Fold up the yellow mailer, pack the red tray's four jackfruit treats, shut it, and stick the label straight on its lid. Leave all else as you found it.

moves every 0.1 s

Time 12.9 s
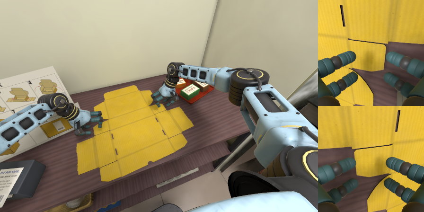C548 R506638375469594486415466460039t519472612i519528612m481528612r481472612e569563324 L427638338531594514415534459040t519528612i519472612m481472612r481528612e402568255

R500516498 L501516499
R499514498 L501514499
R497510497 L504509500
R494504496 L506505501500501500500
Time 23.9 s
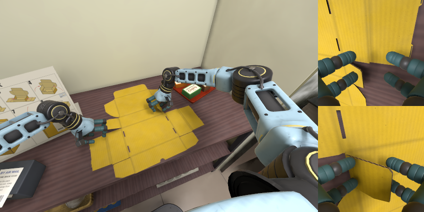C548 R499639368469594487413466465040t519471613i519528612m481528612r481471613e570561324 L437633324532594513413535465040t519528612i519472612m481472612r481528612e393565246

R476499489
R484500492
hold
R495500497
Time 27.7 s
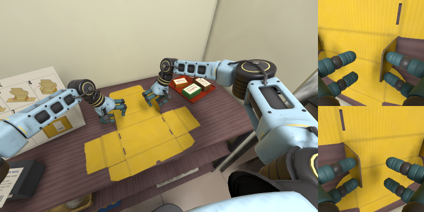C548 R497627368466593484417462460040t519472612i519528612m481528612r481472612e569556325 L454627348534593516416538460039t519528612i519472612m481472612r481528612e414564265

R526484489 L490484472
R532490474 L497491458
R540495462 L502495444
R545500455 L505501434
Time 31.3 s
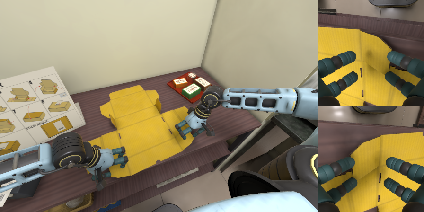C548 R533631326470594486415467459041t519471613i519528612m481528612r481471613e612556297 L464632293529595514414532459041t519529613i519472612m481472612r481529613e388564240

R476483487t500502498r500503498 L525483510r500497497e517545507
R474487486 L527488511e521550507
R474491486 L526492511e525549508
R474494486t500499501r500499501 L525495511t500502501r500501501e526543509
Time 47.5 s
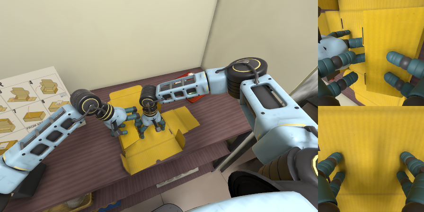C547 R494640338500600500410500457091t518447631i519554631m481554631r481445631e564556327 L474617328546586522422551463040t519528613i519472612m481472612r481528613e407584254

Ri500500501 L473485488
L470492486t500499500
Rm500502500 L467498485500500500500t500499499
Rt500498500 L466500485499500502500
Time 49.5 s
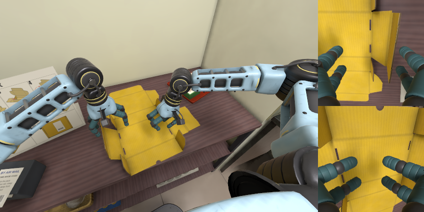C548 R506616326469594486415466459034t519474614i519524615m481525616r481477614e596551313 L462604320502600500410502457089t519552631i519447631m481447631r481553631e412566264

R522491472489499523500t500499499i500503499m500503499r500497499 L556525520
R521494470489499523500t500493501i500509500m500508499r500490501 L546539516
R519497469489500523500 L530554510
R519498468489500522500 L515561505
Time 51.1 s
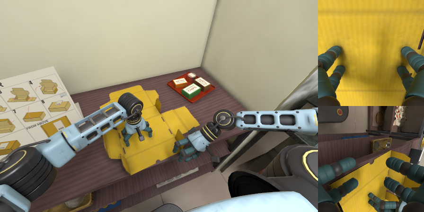C547 R522629299432565468441424472040t519472612i519528612m481528613r481472612e618556285 L479640328500600500410500457093t519555631i519446631m481446631r481555631e430579270

R499500501 Lt500500501m500499500
hold
Li500499500
hold
R498500501
R497500501
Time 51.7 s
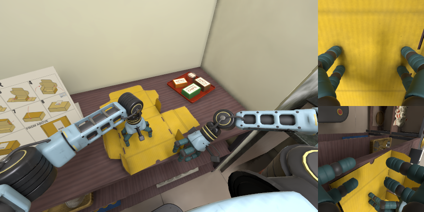C547 R522629299432566468441424472040t519472612i519528612m481528613r481472612e618556285 L479640328500600500410500457093t518555631i519446631m481446631r481555631e430579269

Lt500499500m500498500
Li500498501r500500501
hold
Lt501499501
hold
R498498504
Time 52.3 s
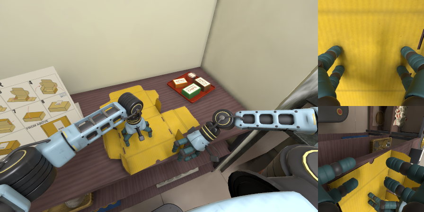C547 R522629300432566468441424472040t519472612i519528612m481528613r481472612e618556286 L479640328500600500410500457093t518555631i519446631m481445631r481554631e430579270

R496496509 L499513498
R493492516 Li500498500
R491487520
R489484523 Lm500500501
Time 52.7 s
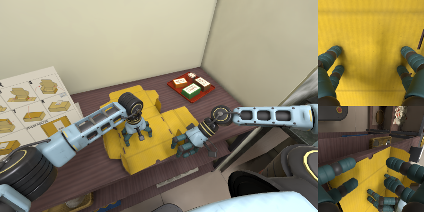C547 R520627303432566467441424472040t519472612i519528612m481528613r481472612e617556288 L479640328500600500410500457093t518555631i519446631m481445631r481555631e430579270

R487483525
R486484528 Lm500501500
R484486531
R484489532r500497501 Lt501499500
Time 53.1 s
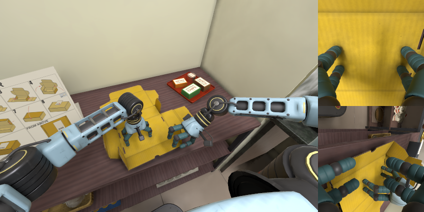C547 R517621311432566468440425472040t519472612i519528612m481528613r481474611e615556293 L478640329500600500410500457093t518555631i519446631m481445631r481555632e430579270

R483493532
R483497532r500496502 Lr500500499
R484501532r500495502 Lm500501500
R484504532499499501500 Li500498500
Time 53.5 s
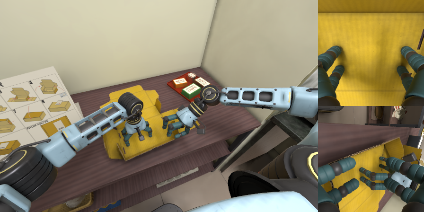C547 R512619321432566468440425472040t519472612i519528612m481528613r481474611e610556300 L479640328500600500410500457093t519555631i519446631m481445631r481554631e430579270

R484506532497499499500r500495502e476499529
R485506529494500498500r500496502
R487505526490500496500r500496502 Lm500502501
R490504519490500496500 Lr500499501
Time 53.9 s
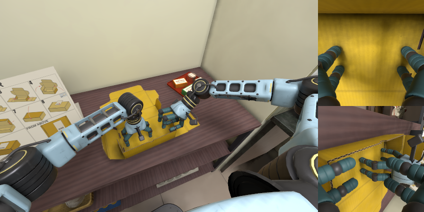C547 R508620330434566465439425475040t519472612i519528612m481528613r481472612e602556309 L479640328500600500410500457093t519555631i519446631m481445631r481555630e430579270

Lt500499501
hold
Li500497501
hold
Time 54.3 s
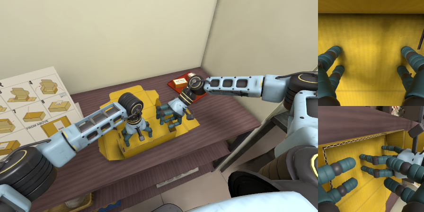C547 R507621332436566461437425479040t519472612i519528612m481528613r481471613e599556312 L479640328500600500410500457093t519555631i519446631m481445631r481555631e430579270

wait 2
Rr500498500 Lm500502500
hold
R500503499 Li500497500
R500505499 Lm500502500
R500507499
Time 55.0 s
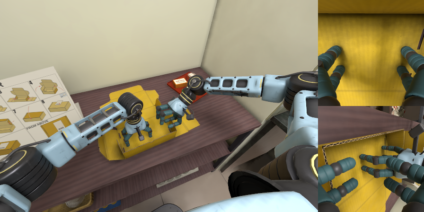C547 R507621333436566461437426479040t519472612i519528612m481528613r481472612e599556312 L479640328500600500410500457093t519555631i519446632m481446631r481554631e430579270

R500507499
R500507499 Lt500499500
R500507498 Li500497499
R500507498
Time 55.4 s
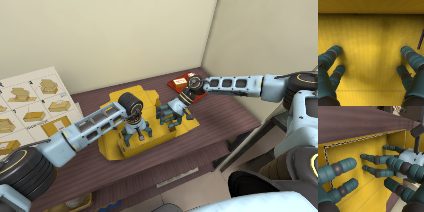C547 R507621333436567461436426479038t518473611i519528612m481528613r481472612e598557312 L479640328500600500410500457093t519554631i519445631m481446631r481554631e431579270

hold
Rt500497502r500496502 Lm500501501
hold
Rt500496502
Rt500496502 Lm500500501
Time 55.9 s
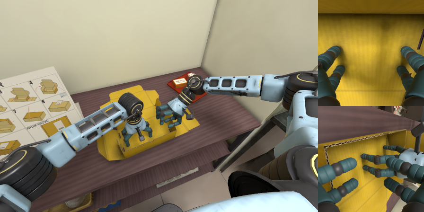C547 R507621333437567461435427478038t518473612i519528612m481528613r481472612e598556312 L479640328500600500410500457093t519554631i519445631m481446631r481554631e430579270

Rr500496502
R500508498t500496502
Rt500496502 Li500498501
Rt500495502 Lr500500501
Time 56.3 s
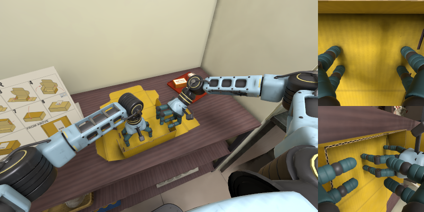C547 R507621333437567461435427478038t519473612i519528612m481528613r481472612e598556313 L479640328500600501410500457093t519554631i519445631m481446631r481554631e430579270

Lt500499501
R500508497 Li500499500
Rt500494502 L500511499
L500505499
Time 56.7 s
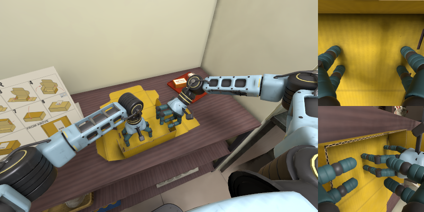C547 R507622333437568461435427478038t518473612i519528612m481528613r481471613e598556313 L479640329500600500410500457093t519554631i519445631m481446631r481554631e430579270

L500497498t499499501
Rt499494502 L500486498m500499500
Rt499493503r500497501 L501473497r500501500
L502458495t500497500i500506501m500506501r500495501
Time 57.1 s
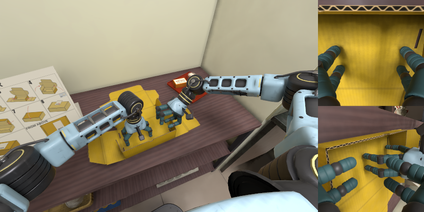C548 R507622333437568461435427479039t519473612i519528612m481528613r481471613e598556312 L479636327500600500410500457093t518553632i519444631m481446632r481554632e430577269

L503450492t501491500i500516501m500515501r500486501
Rr500498500 L504448488t501501499i500502500m500501500r500499500
Rt500493503 L507451481i500497499m500496499r500504499
Rt500492503r500499500 L512463469t500506499i500492499r500508498e492495499
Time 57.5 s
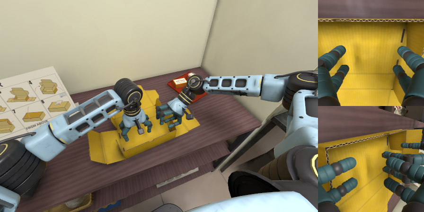C548 R507621333437567461435427479039t519473612i519528612m481528613r481471613e598556312 L480621324500600500410500457085t519551632i519450632m481451632r481550633e427572270

L516481461e497517493
L515505462e503536488
L512524470t500501500e507543485
Rr500499499 L506535483m500499500e507536486
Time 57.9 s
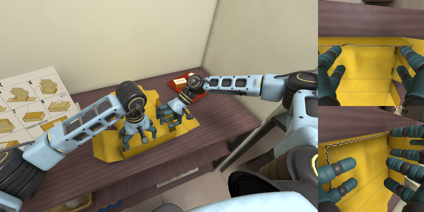C548 R507621333438568461435427479039t518473612i519528612m481528613r481471613e598556312 L485618313500600500410500457092t519554631i519446631m481446631r481554631e426579267

L503536493
Rt500491503r500500499 L500531499
L499526501
L498524502
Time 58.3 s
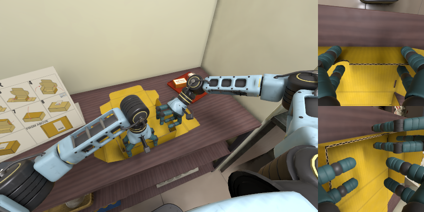C548 R507622333438568461434427479039t519472612i519528612m481528613r481472612e598556312 L485629312499600500410499457093t519555631i519446631m481446631r481554631e427586264

Rr500499500 L498526502
Rr500500501 L498528503
Rr500500501 L499527503
Rr500500501 L499525503
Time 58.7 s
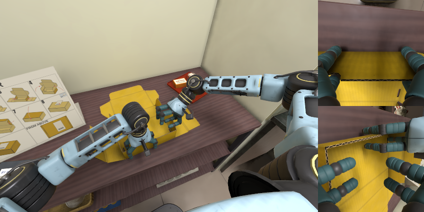C547 R507622333438568461434427479040t519472612i519528612m481528613r481472613e598556312 L485637313499600500410499457093t519555631i519446631m481446631r481554631e428588263

R500505496r500500499 L498521503
R501496496498501505500r500500499 L498514502
R501488498498501506500 Lt500499500
R497482508501501507500
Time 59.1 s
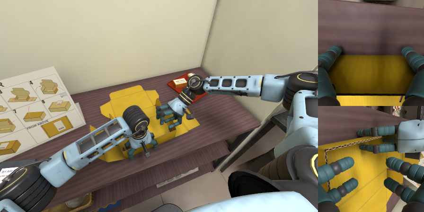C547 R507620333436566460436426480043t518468615i519528612m481528613r481472612e599556312 L485640314500600501410500457093t519555631i519445631m481446631r481555630e427589263

R490479522506501507500t500499499
R481481538511500508500t500503497 Lr500499501
R475485551515500508500 Lm500499500
R471487560516500508500t500502498
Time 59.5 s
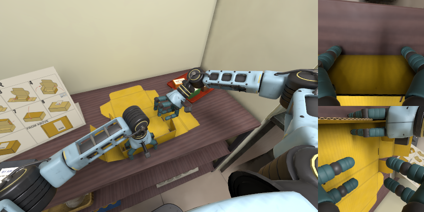C547 R502614342431564466442423473041t519471613i519528612m481528613r481472612e596556314 L485640314500600502410500457093t519554631i519445631m481446631r481555630e427589263

R469490564517501508500 Lm500498501r500498502
R469494565516501508500 Lm500498501
R468499566515501507500
R468504566513501506500
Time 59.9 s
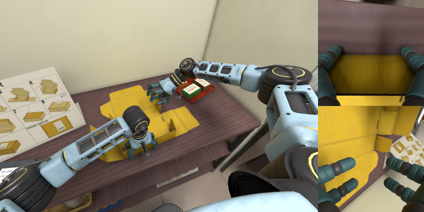C547 R493611362425562477449424460040t518472613i519528612m481528613r481472612e584558321 L485640314499600502410500457093t519554631i519445631m481446631r481555631e427589263

R469511563512501505500
R474525553511501505500 Lr500498501
R480539540509501503500
R488547523506501502500 Lm500498500
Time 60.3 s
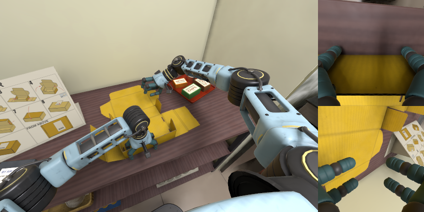C547 R484617380422560484454426451040t518472613i519528612m481528613r481472612e566565326 L485640313499600502410500457093t519554631i519445631m481446631r481555631e428589263

R495546510 Li500500499
R499533503 Lm500497500
R500518501 Lt500500501r500498501
Lm500497501
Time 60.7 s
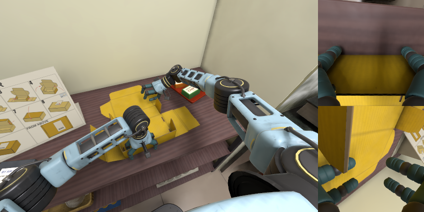C547 R483628382421560486454427449040t518472613i519528612m481528613r481472612e558571325 L485640313499600502410500457093t519554631i519446631m481446631r481555631e428589263

hold
Lr500498501
Lt500499500i500500501r500498501
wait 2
R500502502 Lm500497500
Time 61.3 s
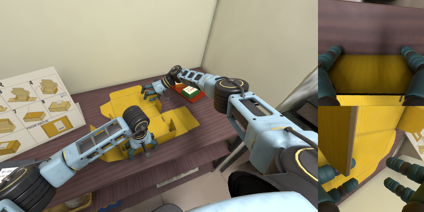C547 R483628382421560486454427449040t518472613i519528612m481528613r481472612e558571325 L485640314499600502410500457093t519554632i519446631m481446632r481555631e427589263

Lt500500499
hold
hold
hold
R502498496501501499500 L498512502m500497499
